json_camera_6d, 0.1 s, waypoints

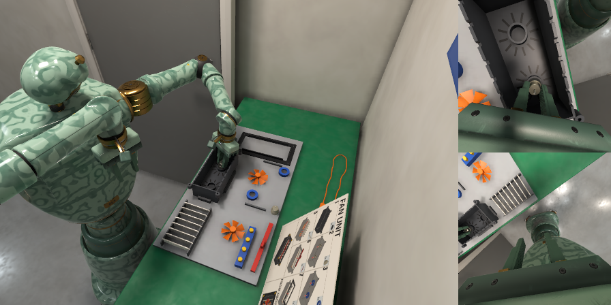R -285 55 830, 2 70 71, -68 53 -51, 40. L -27 39 1184, -13 77 63, -62 -56 56, 21. Camera 918, -1 -71 -71
{"right": {"position": [-0.285, 0.055, 0.830], "rotation": [0.731, 0.477, -0.488, -0.682, 0.527, -0.507], "gripper": 0.040}, "left": {"position": [-0.027, 0.039, 1.184], "rotation": [-0.777, 0.315, -0.545, -0.617, -0.556, 0.557], "gripper": 0.021}}

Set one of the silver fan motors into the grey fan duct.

{"right": {"position": [-0.285, 0.055, 0.830], "rotation": [0.731, 0.477, -0.488, -0.682, 0.527, -0.507], "gripper": 0.040}, "left": {"position": [-0.029, 0.043, 1.187], "rotation": [-0.785, 0.404, -0.469, -0.618, -0.559, 0.553], "gripper": 0.000}}
